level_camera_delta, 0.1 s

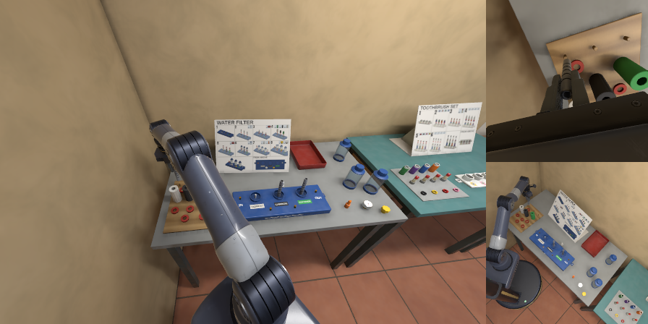R -333 605 619, 0 100 0, 99 0 11, 15. Base. Camera 731, 0 67 74, 100 0 0

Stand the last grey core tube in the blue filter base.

R528463493500500500485 B500500500
